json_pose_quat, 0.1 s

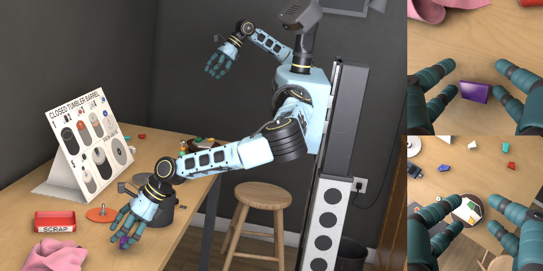R 364 -385 332, 47 25 -85, 47 -88 0, 29, tips 19 -23 131, 19 22 131, -19 23 131, -19 -23 131. L 477 499 31, 50 16 -85, 30 -95 0, 44, tips 19 30 131, 19 -30 131, -19 -30 131, -19 31 131. Base. Camera 181 1751 719, 8 -95 -29, -99 -12 12
{"right": {"position": [0.364, -0.385, 0.332], "rotation": [0.066, -0.932, -0.233, -0.268], "gripper": 0.029, "thumb": [0.019, -0.023, 0.131], "index": [0.019, 0.022, 0.131], "middle": [-0.019, 0.023, 0.131], "ring": [-0.019, -0.023, 0.131]}, "left": {"position": [0.477, 0.499, 0.031], "rotation": [0.041, -0.950, -0.148, -0.272], "gripper": 0.044, "thumb": [0.019, 0.030, 0.131], "index": [0.019, -0.030, 0.131], "middle": [-0.019, -0.030, 0.131], "ring": [-0.019, 0.031, 0.131]}, "base": [0.000, 0.000, 0.000]}

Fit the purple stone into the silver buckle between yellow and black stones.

{"right": {"index": [0.019, 0.023, 0.131]}, "left": {"position": [0.476, 0.499, 0.031], "gripper": 0.039, "thumb": [0.019, 0.025, 0.131], "index": [0.019, -0.024, 0.131], "middle": [-0.019, -0.024, 0.131], "ring": [-0.019, 0.025, 0.131]}}
